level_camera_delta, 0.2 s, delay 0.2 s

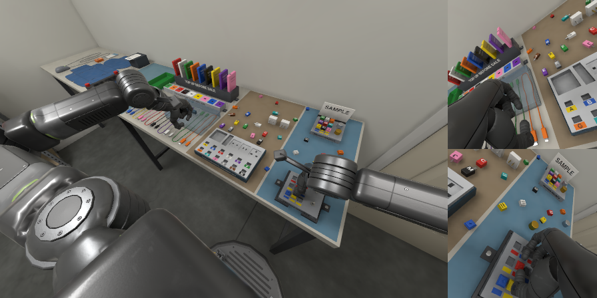R 212 476 210, -12 99 -11, 59 16 79, 8, tips 18 29 107, 18 62 109, 7 43 67, -10 41 60, -21 40 54. L -176 379 442, 0 100 0, -43 0 -90, 10, tips 18 -29 106, 18 -65 108, 6 -43 74, -10 -40 66, -21 -39 59. Base. Head 37 46. Camera 501, -5 78 63, 100 7 0

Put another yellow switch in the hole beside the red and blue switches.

R528480514499537499501t500500499i499503499m499501507r500500503l501499504 L500500500500500500501t500500500i500500500m500500500r500500500l500500500
